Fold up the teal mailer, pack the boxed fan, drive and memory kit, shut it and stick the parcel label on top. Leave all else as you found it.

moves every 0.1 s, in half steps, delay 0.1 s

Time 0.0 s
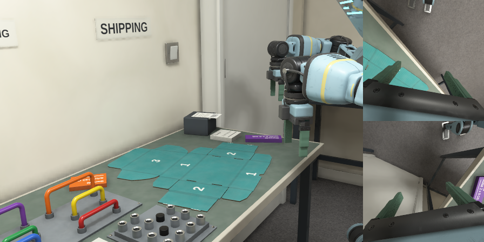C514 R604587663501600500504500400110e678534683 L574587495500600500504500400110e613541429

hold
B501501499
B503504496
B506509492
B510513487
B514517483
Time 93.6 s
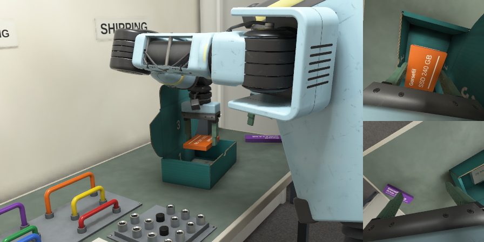C514 R565586564489599513426500433107e639502581 L511592530500600500410500544076e471515468

hold
hold
hold
hold
L497500499
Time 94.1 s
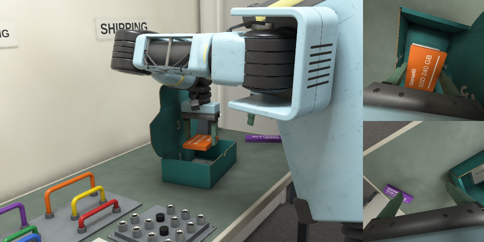C514 R565586564489599513426500433107e639502581 L511592530500600500410500545076e471515468

hold
L498500501
hold
hold
L502528499
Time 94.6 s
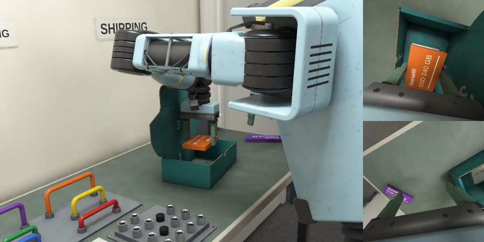C514 R565586564489599513426500433107e639502581 L510592530500600500410500544076e470515468

L502558499
L500570500
L498564501e509532509
L500550500e508522507
L500532500500500500512
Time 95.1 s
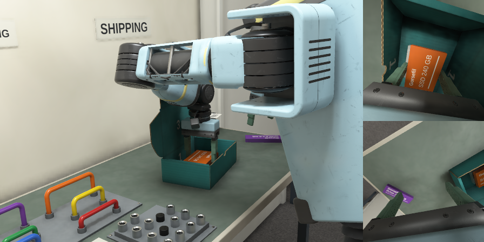C514 R565586564489599513426500433107e639502581 L510609530500600500410500544078e472524470

L502514499
L501506497
hold
hold
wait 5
R512502543498480496500 L500450500
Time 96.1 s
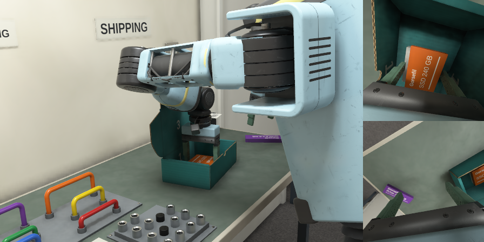C514 R565586564489599513426500433107e639502581 L510610530500600500410500545088e473525470

R523504584496458491496 L498402496
R529506600495452489500 L496390482500498500500e477432476
R531508599495452489496 L489410459498494501500e470438461
R529514595495448489500 L474442428500488500500e458458438
R526526590495446489496 L464476404500482500500e450476416
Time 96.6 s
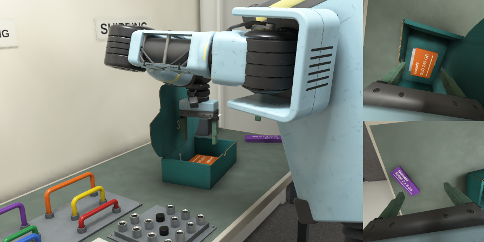C514 R573589591495600502466501406096e647505580 L506586518500600501408499538088e465510460

R522546581497450490500 L461494392499480498500e449488405
R519560571498456492496 L461498392499480498500e455492399
R513542540499472494500 L459500393498478501500e462496396
R504512513501490497496 L453498396498472501500e470496388
Re503508501 L445502398497460499500e475502381
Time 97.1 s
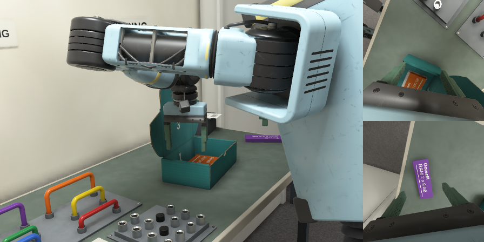C514 R577598604500600500492500400088e643509581 L495585489500600500401500515088e453508432

R499498498500500500496 L437500404499448498500e485504374
R500500500500500500500 L433502413500442500500e496510373
R498496501501500502496 L425498425501438502500e506510381
R500502500 L415502439506438504500e514512388
R500502500500500500496 L402502455512440507500
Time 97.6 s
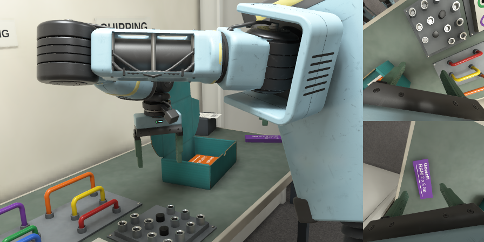C514 R577598603500600500492500400080e643510581 L477586469499600503406500465088e453511398

L389498470519440511500
R500500500500500500496 L393500481520444513500
L433500491512466507500
R500500500500500500496 L478498500
hold
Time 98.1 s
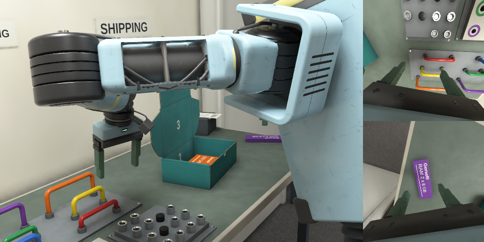C514 R576598603500600500492500400068e643510581 L456585464489599513426501433088e458514382

R500500500500500500497
hold
hold
L502502499
hold
hold
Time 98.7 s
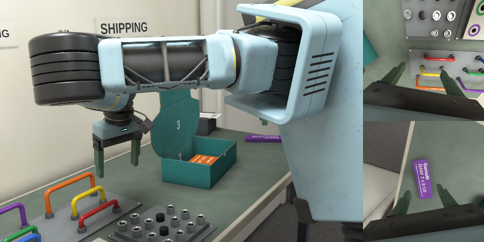C514 R576598603500600500492500400065e643510581 L456586465489599513426500433088e458514383

hold
R502538499500508500500e495528503
R502572499500514500500e487544504
R502572499500510500500e482540504
R499552503
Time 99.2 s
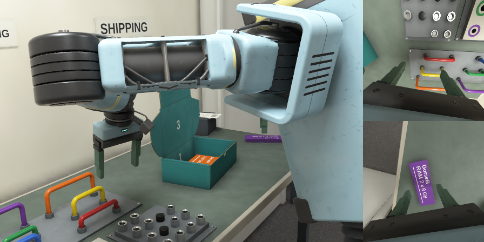C514 R577609603500600500485500401065e641516582 L456586465489599513426500433088e458514383

R500538500
R500526500
R500514500
hold
hold
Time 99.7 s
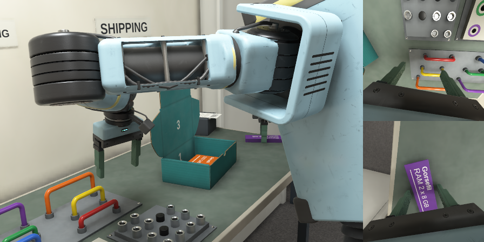C514 R577616603500600500485500401065e639520582 L456586465489599513426500433088e458514383

R500500500500500500496
hold
R500500500500500500496
R500500500500500500496
R500500500500500500496
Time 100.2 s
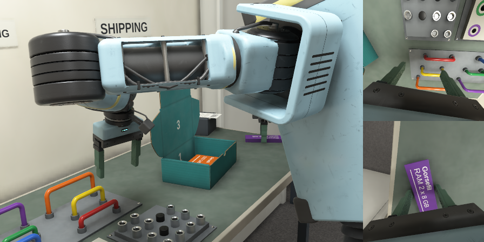C514 R577616603500600500485500401055e639520582 L456586465489599513426500433088e458514383

R500500500500500500496
R500500500500500500496
R500500500500500500496
R500500500500500500496
R500500500500500500496
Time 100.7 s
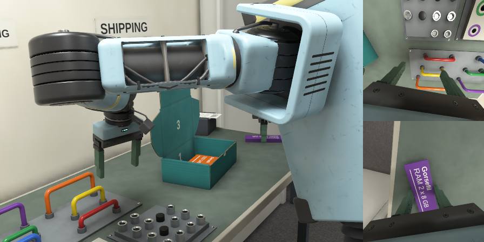C514 R577616603500600500485500401047e639520582 L456586465489599513426500433088e458514383

hold
R500500500500500500496
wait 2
R500488500
R499470498
R490432489500494500500
R481400476499486498500e514454497
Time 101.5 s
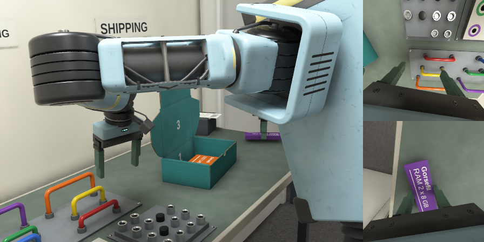C514 R575605602500600500488500401047e641517582 L456586465489599513426500433088e458514383

R462398454499476498500e497452499
R442420432500468500500e474462502
R432454420500458500500e455476504
R426480414500450500500e436486505
R422498409500450500500e421494503
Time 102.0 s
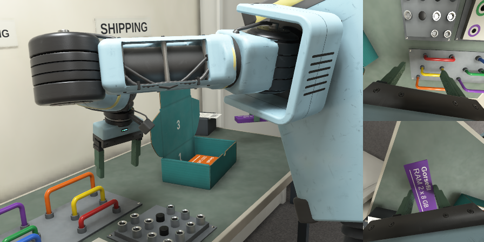C514 R559590582500600500525500403047e633508582 L456586465489599513426500433088e458514383

R418502406500452500500e411500499
R418504405500454500500e408500494
R419506404500456500500e403502488
R415502404500456500500e399502480
R417504403500456500500e397506472
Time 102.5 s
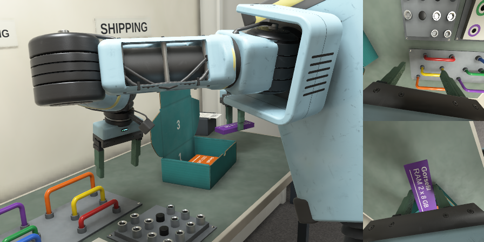C514 R536592555501600500564500423047e606508579 L456586465489599513426500433088e458514383

R418502405500456500500e400506464
R418502405498456501500e401510457
R419506404498454501500e401512448
R425504410501458502500
R453500445501474502500
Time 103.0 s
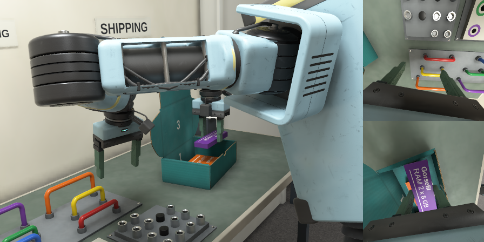C514 R514592530500600500589500455047e579510567 L456586465489599513426500433088e458514383

R485500483
hold
hold
hold
hold
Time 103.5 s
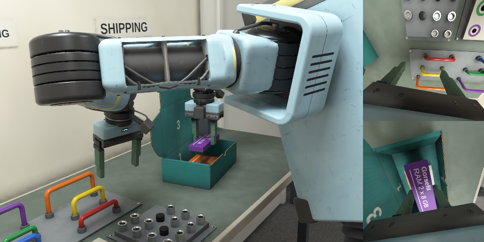C514 R514592529500600500590500456047e578511565 L456586465489599513426500433088e458514383

R500522500
R499544503
R498554501500502500500
R496550502
R500542500
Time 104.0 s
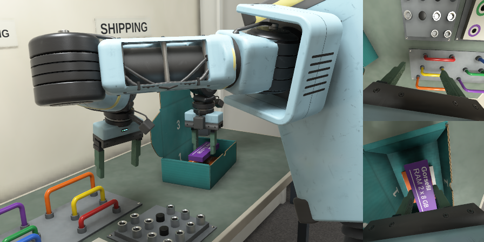C514 R514603529500600500589500455047e576518564 L456586465489599513426500433088e458514383

R501530502500500500512
R500514500
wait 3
R500500500
hold
hold
R500450500e504462505
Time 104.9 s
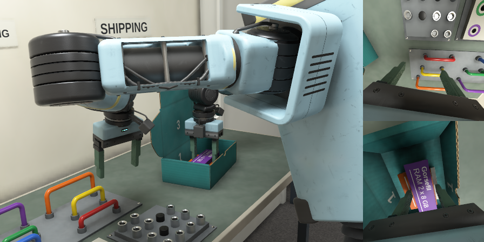C514 R514607530500600500589500455059e576521564 L456586465489599513426500433088e458514383

R505402502500502500500e515434513
R522400514501512502500e536434524
R543432524499526503500e551454531
R542460526497544504500e550468529
R536486524498560505500
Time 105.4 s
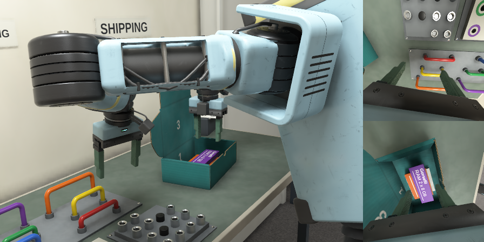C514 R520587534497600500579502438059e585506570 L456585465489599513426500433088e458514383

R543498528498568505500
R552496533499568507500
R558500536499568507500
R559500538499568507500e568492525
R557500539498568505500e565490519
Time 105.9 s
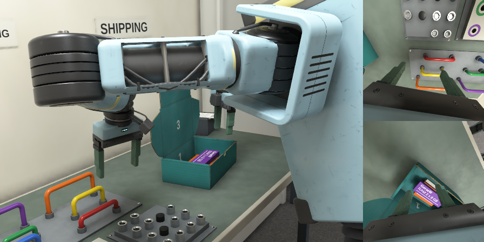C514 R533586542492600502532505405059e602504578 L456586465489599513426500433088e458514383

R556498537498568505500e570496519
R559498538499568507500e572498516
R561500537499568507500e573500513
R559498538499568507500e571502510
R559502538498568505500e570506506
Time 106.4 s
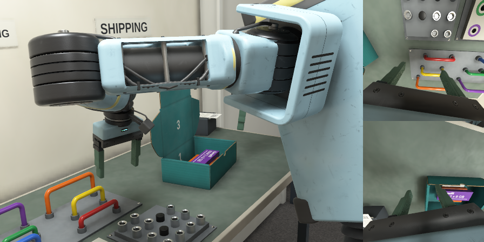C514 R551586553488599508462503408059e622504582 L456586465489599513426500433088e458514383

R558498541499568507500e572506502
R555498535499564507500e569506500
R537502520499540503500
hold
R498500501
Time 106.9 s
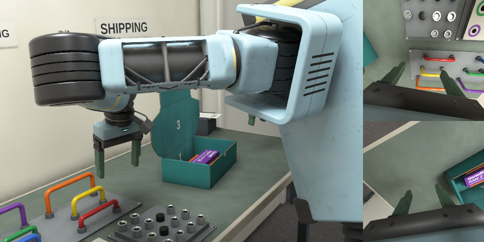C514 R562585560488598513426500433059e635505582 L456585465489599513426500433088e458514383

R500500500500500500500
hold
R500500500
hold
B498497504
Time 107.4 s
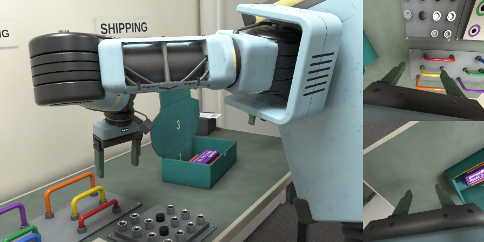C514 R561585560488598513426500433059e635505582 L456586465489599513426500433088e458514383

B495491510
B492485518
B490480524
B488475530
B486470535
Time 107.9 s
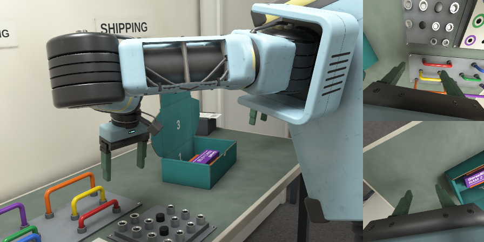C514 R563585561487598512431500427059e635505587 L465586457488599512431500428088e473514376

B484467538
B483465541
B482465542
B482465542
B483466541
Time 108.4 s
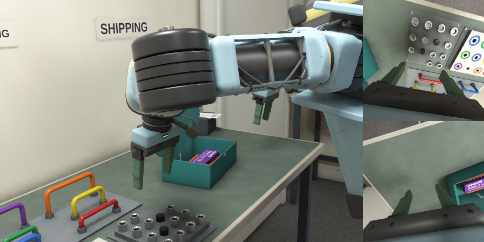C514 R566585562486598510443500418059e633505599 L485586444486599510443500418088e505514365

B485468539
B486471535
B488475530
B490480523
B492485517
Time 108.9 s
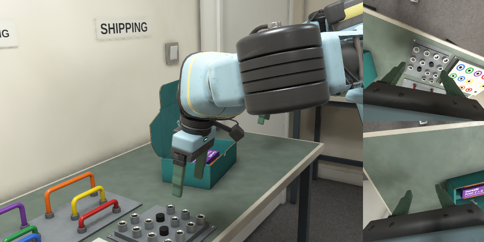C514 R568585563484598508453500412059e629505609 L502585437485599508453500412088e532514360

B495492510
hold
hold
hold
hold
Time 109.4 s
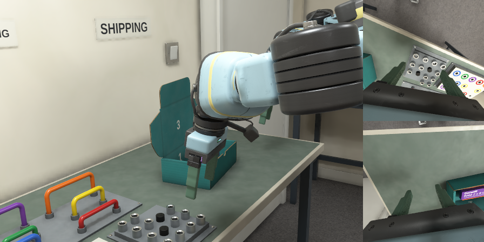C514 R568585563484598508456500410059e629505610 L505586435485599508455500411088e536514360

hold
R465478515497470508500 L487482542508526503500
R428456526495438516481 L471466581513552505460
R416450532494430521500 L466462595516558505460
R419454531494432521500e510494502 L470464593516556505460
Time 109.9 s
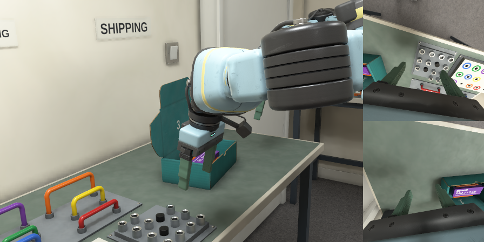C514 R558579567476597499484495401048e632505611 L501581447486597518435504424073e531512366

R426454527496432520500e500498500 L472462587516556505500
R433456522496432520500e493506499 L473460587516556505500e467484552
R438462519494432519500e487526500 L473462587516556505500
R430468525494432519500e469548495 L474464584517558507500
R419480531496434520500e445564487 L475470577517562507500
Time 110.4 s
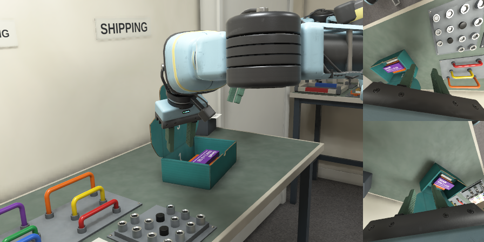C514 R536567574468590471552492415040e629510610 L493570473498592539404509475040e522509381

R416486528496438520500e429552477 L471476568517560507500
R426496523496446515500 L466486557513546505500
R435498521498450514500 L461486552511536504500
R443502519498456514500 L459490549509534505500
R466504512498474510500 L453496545509534505500
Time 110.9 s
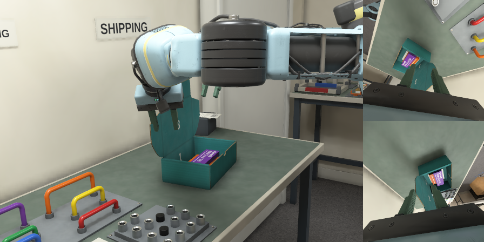C514 R517566580475584452587499451040e608519601 L483565489514587547402505519040e515512398

R487502506 L447500542512536505500
L448502539512538505500
L462502527509528505500
R501500502 L481502511504512503500
hold
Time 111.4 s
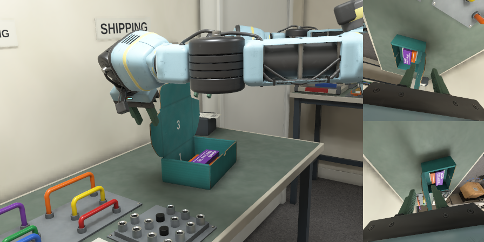C514 R515566581475584451589500455040e606520600 L472565498524584549410500544040e513517416

hold
hold
hold
hold
R500500500500498500500 L497500499
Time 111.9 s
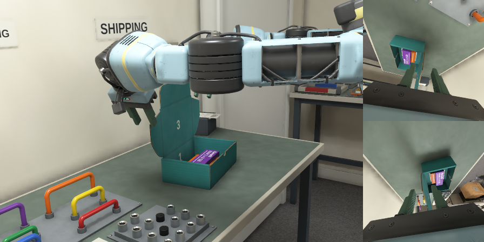C514 R515566581475584451589500454040e606520600 L472565498524584549410500544040e513517416

hold
hold
R499504498 L501502502
R497518488500502500500 L508516512500502500500
R492532479502504499496 L515532522500502500495e500508513
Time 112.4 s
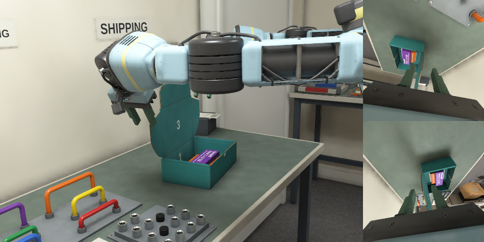C514 R515569579475584452589500454040e606521600 L473568499524584549411499545040e513518416

R489538478 L514540524
R489532481500502500491 L511534522500500500490
R491526487 L507526514
R494514492500500500470 L504512509500500500470
R498506496 L502506504
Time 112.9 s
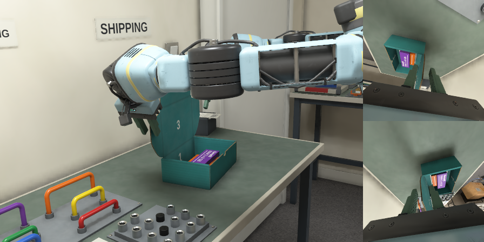C514 R513575576475584452588500453017e604524598 L475574503524584549411500545016e513521420

hold
L500500500
R502502499500502500500 L500502500500496500500
R505504497500516500500 L505504497500484500500
R512506492500532500500e540488527 L513506494500468500500
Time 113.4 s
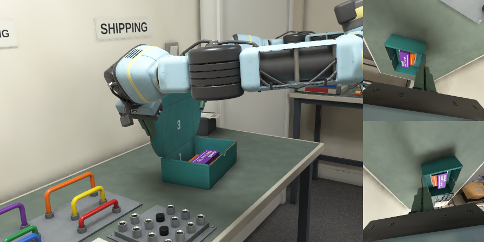C514 R514576575471584454584500446002e606524599 L476575503520584551407500538002e513521417

R515506486500546500500e551476535 L522506494500454500500e502476437
R520508481500556500500e552472533 L526508494500444500500e504464436
R519508480499558498500 L528506498499442498500e507460450
R514506478499554498500 L527506500499446498500
R510508480499552498500 L524506504499450498500
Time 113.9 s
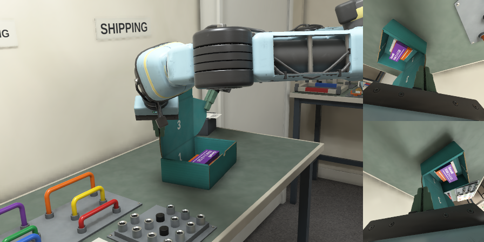C514 R518576570451583474548501412002e618517606 L483575502492583555401498488002e514512403

R509508478498550496500 L524506504498452496500
R506508477498550496500e494506496 L523508506498452496500e500478509
R504508476500550496500e486528494 L525508510498450496500e498502514
R502508477498550496500e477538489 L524508513498450496500e494524519
R499508476499554498500e469548482 L525508515499446498500e492542529
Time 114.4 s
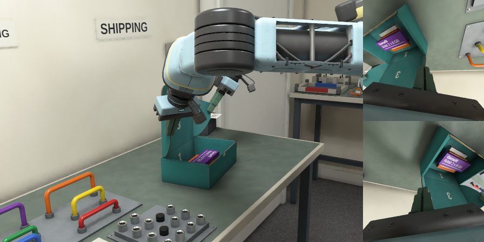C514 R520576564445583496508501400002e616520606 L488575504470583547415499448002e514510404

R498510472501564502500e455562471 L527510518502438499500e492558544
R496512469500572504500e440554458 L529510523504432503500e495560563
R495514467501574511500 L529514523509430505500
R496518469503568516500 L528518522514434511500
R504522476506548522500 L525522515515454517500
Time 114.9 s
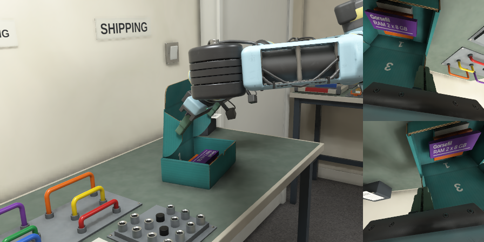C514 R520577555445577533448499415002e602532595 L495576509441576526461501408002e513523420

R511526486511524526500 L521526503515478522500
R520532490517510534500 L522532491518494531500e505538506
R524540490523504542500 L524540486523498542500e509548505
R525544492527502547500 L524546486524500548500e514560511
R522544494528500544500 L521544488523502547500e516562514
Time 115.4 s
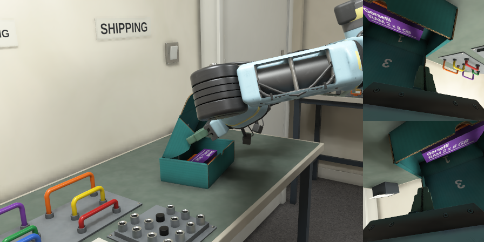C514 R525586551425545548442490419002e603545591 L502585508417545532468508406002e515535425

R517536498527494533500 L514538487515506539500
R513526503523490520500e505516496 L507526488505510529500
R507512505520490508500 L501516488498512519500
R504506507516490501500 L499510489493512512512
R503504505
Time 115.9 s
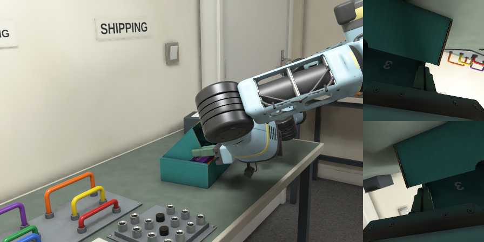C514 R528592551414522546452497412002e605549591 L504591505412521543457502410010e517541424

R502500504504500500500 L499502498498502501500
hold
L499500498
L507496492496504502500
L519492484493508504500
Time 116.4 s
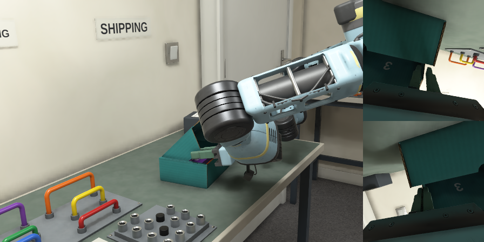C514 R529592552414522546453498412002e605548591 L504591504413521544455500411014e517540423

L536486473490508503500e498498472
L544478463487508497504e499500458
L520474459481504476500e497486430
L484472459478496455500e498470410
L467468460476494447500e503464411
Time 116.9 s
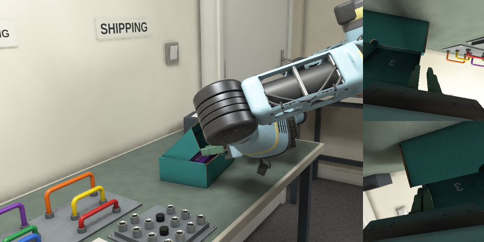C514 R529592552414522546453498412002e605548591 L509585494420542543451495413018e516537408

L470466466475494445500e505468428
L475468468475494445500e505476451
L479464470474496448500e503476470
L479448484468516458500e497458488
L479428502464542467540
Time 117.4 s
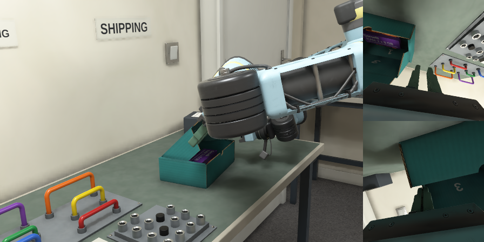C514 R529592552414522546452498412002e605548591 L502573486450582527448496414018e517528396

L486416527463564478540
L497414548465578488540
L509432564466584494534
L518454573467584496500
L530480583467584496500
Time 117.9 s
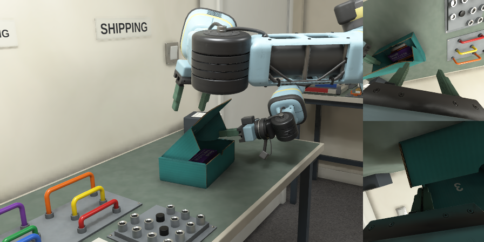C514 R529592552414522546452499412002e605548591 L503553502480596520403485480075e513513412

L538500591467586496500e504478623
L543512597467586496500e516482633
L543512592470580497500
L529510559481552498500
L510504520
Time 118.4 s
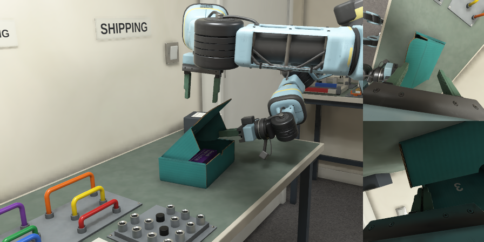C514 R529592552414521546452499412002e605548591 L512555523493600504411492545075e517509444

L499500498500502500500
L498500496
hold
R500500500 L499502503
L492516506500502500500
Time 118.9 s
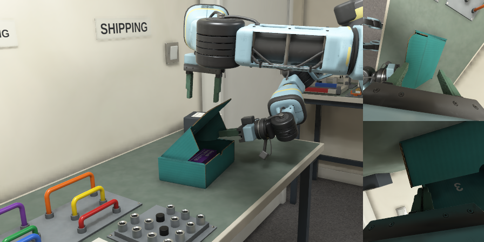C514 R529592552414521546452499412002e605548591 L512556523493600504411491545075e517509444

L485534510500506500500
L495542504
L513538494
L517538489
L512544492
